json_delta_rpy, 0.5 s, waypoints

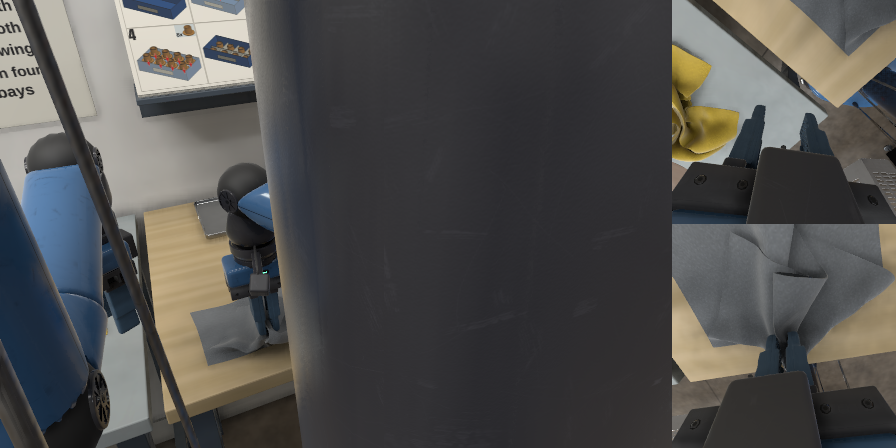R 355 0 44, 0 0 -100, 1 -100 0, 10. L 386 201 108, 0 0 -100, -87 -50 0, 41. Base. Camera -201 89 500, 83 -32 -47, -38 -92 -5

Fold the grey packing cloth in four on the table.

{"right": {"position": {"x": 0.1, "y": 0.2, "z": 0.4}, "rotation": {"roll": 0.0, "pitch": 0.1, "yaw": 0.0}, "grip": 0.34}, "left": {"position": {"x": 0.2, "y": 0.1, "z": -0.1}}, "base": {"forward": 0.0, "left": 0.1, "turn_left": 0.0}}
